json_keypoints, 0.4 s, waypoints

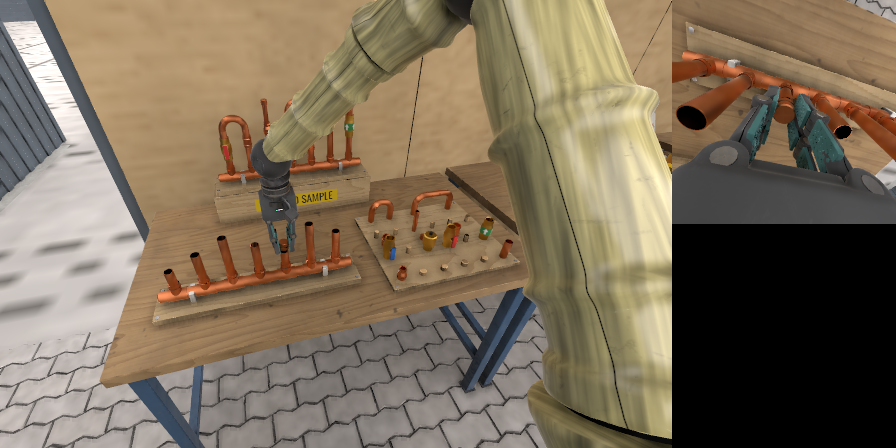R 753 -36 139, 0 0 -100, -3 100 0, 23. Base. Head -14 37. Camera 134 -21 649, 78 -19 -60, -24 -97 0
{"arm": {"points": [752.4, -35.5, 259.3, 753.3, -57.2, 139.3, 751.9, -14.3, 139.2]}, "base": [0.0, 0.0, 0.000], "head": [-0.243, 0.644]}

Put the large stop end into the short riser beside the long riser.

{"arm": {"points": [751.2, -34.8, 240.8, 751.7, -45.0, 120.8, 751.0, -25.0, 120.8]}, "head": [-0.242, 0.645]}
